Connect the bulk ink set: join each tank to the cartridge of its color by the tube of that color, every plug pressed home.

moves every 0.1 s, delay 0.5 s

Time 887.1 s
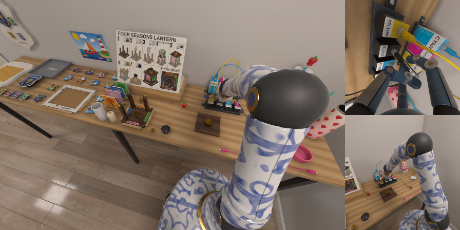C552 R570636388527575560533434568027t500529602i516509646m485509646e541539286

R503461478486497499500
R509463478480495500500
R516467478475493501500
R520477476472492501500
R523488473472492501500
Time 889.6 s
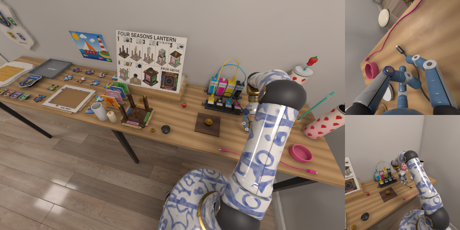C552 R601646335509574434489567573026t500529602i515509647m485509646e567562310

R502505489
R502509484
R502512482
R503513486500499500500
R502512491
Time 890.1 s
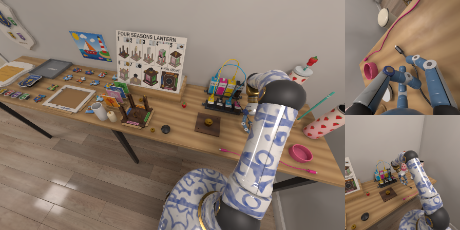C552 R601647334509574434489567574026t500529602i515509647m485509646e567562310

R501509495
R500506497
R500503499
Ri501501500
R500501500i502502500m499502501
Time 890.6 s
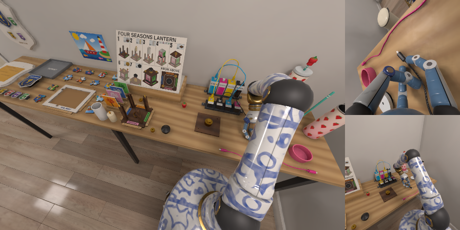C552 R602653327509574434489567574026t500529602i515509647m485509646e568560308

Ri502504500
Ri503505501m499504502
Ri503506501m498505502
Ri503506502m497506503
hold
Ri490494500m509495499
Ri478487488m525486483
Ri480488488m524487483
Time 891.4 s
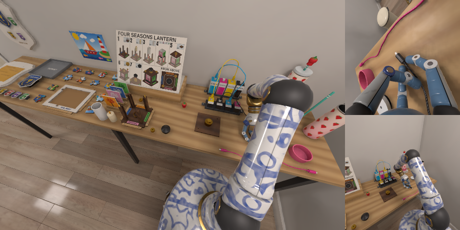C552 R602655326510574434489567574025t500529602i515508646m486508646e568560308

Ri485493490m518491486
Ri485499492m514499492
hold
Rm513501493
Ri484499492m513500493
Rm513500494
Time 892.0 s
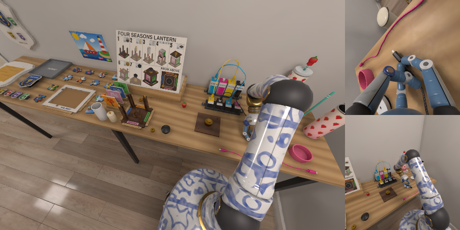C552 R602655326510574434489567574014t500529602i510499643m495497641e568560308

hold
hold
R500496500
R501490501501500500500
R503479504504500501500
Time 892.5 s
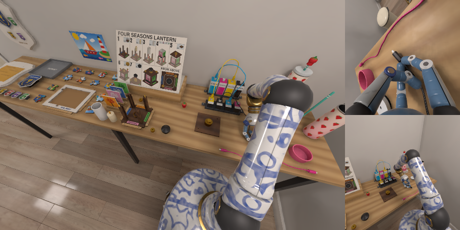C552 R602655326510575434489567574013t500529602i509500644m494499642e568560308

R506469507508499503500
R508460515512498505500
R510454525516498507500
R511454535519498508500
R512454541520498508500
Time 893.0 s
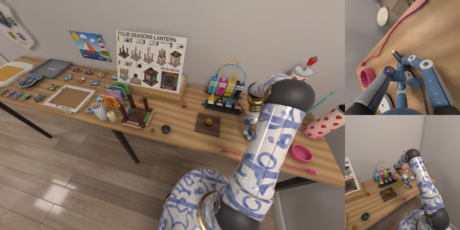C552 R603652326509575435488566575013t500529602i509501644m494499642e568559307

R511455544521497507500
R509456545522496507500
R506458546524496507500
R503461548526497508500
R500463548527496508500
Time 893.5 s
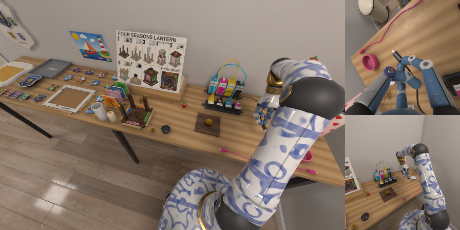C552 R608627343500593463479537591013t500529602i509501644m494499642e570551297

R498466548528496507500
R496473549528496507500
R494480549529496507500
R493490548529497506500
R492498545528498506500
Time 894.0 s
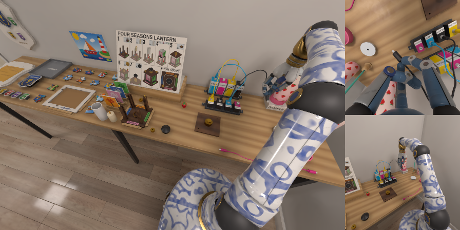C552 R610604370488599507470490595013t500529602i509501644m494499642e576555297

R492508543526498505500
R494517537523498504500
R495524525516499503500
R497528514509500502500
R498529507505501501500
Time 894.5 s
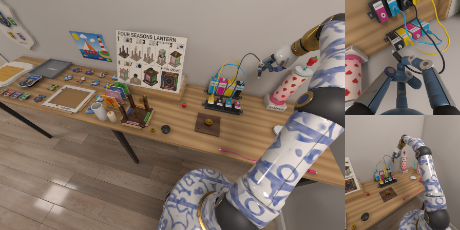C552 R606595398475581553468441574013t500529602i509501644m494499642e581556295

R500527502
R500520500
R500513500
hold
hold
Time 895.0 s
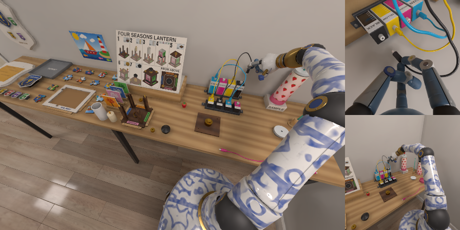C552 R604605410470564571469423557013t500529602i509501644m494499642e585558293

hold
hold
hold
hold
hold
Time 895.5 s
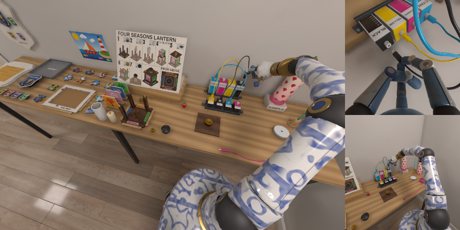C552 R604613410471563572470423556013t500529602i509501644m494499642e587559293

R499504500
R499508500499500499500
R499510501
R499510502499500499500
R499508503
R500505504
R500503502
R500504499
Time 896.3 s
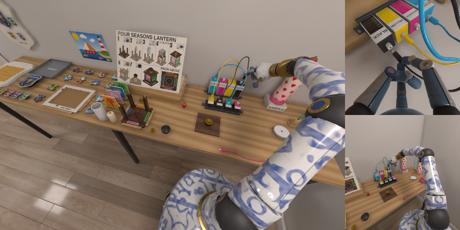C552 R604615410471564571469423557013t500529602i509501644m494499642e587559293

R501505498
R501507498
R500508498
R500508498
hold
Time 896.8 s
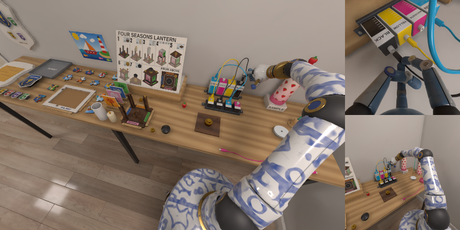C552 R603618412472565571469424557013t500529602i509501644m494500642e588561295

Ri485492490m514493491
hold
R500506500
hold
hold
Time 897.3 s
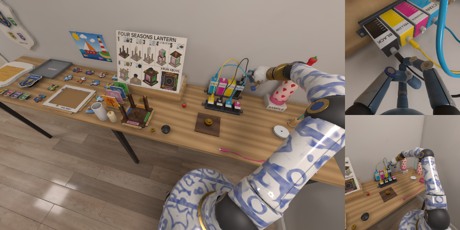C552 R604620411472564571469424556015t500529602i509506645m494504644e588561294

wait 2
R500508500
R501511500
R501514499
R500516498
R500518498
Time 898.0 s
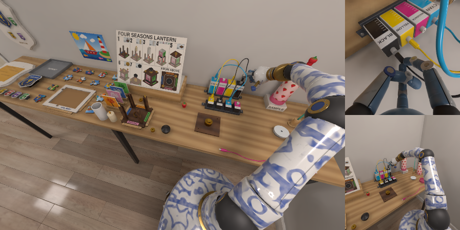C552 R604620411472564571469423556015t500529602i509505645m494504644e589561294

R500518499
R500516499
hold
hold
hold
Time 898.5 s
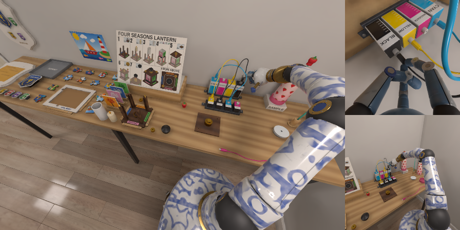C552 R604621410472563572469423556020t500529602i508511646m492509645e590561294

hold
R499510502
R498506504
R498502505
R498499505
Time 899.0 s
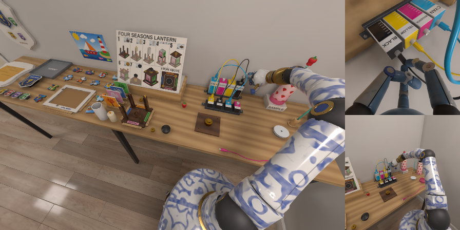C552 R605623410472563572469423555022t500529602i507513646m491510645e590561293

R498497504
R499496503
Ri485494491m515497492
R500499501i484497491m514499493
Rm513500493
hold
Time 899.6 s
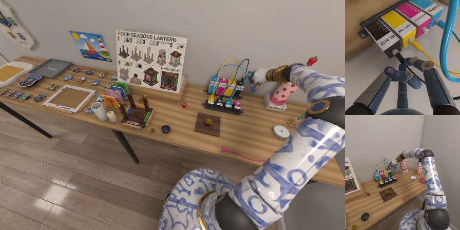C552 R604621411472564571469424556015t500529602i509505645m493502644e589561294

R500500500
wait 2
Ri512507499m485509503
Ri513508498m484509502
Ri513507498m484509501
Ri507505501m490506502
Ri499501503m501502502
Ri495500504m505501502
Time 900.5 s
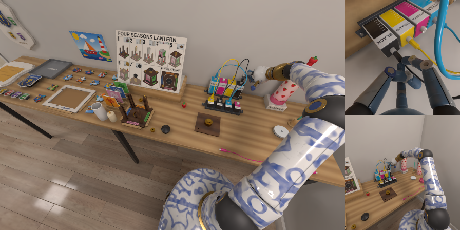C552 R604620411472565571469424557014t500529602i509501644m494499643e588561295

Ri494499503m507499501
hold
hold
hold
R502496496m501500500
